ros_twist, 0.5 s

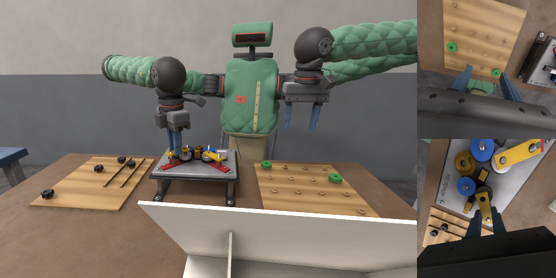R 811 -176 127, 0 0 -100, 65 76 0, 21. L 708 172 189, 0 0 -100, 14 -99 0, 60. Camera 1300 44 376, -90 -22 -38, -23 97 -1

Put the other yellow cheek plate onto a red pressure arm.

right_twist: {linear: {x: 0.000, y: 0.000, z: -0.022}, angular: {x: 0.00, y: 0.00, z: 0.00}}
right_gripper: {position: 0.000}
left_twist: {linear: {x: 0.000, y: 0.000, z: 0.000}, angular: {x: 0.00, y: 0.00, z: 0.00}}
left_gripper: {position: 0.060}
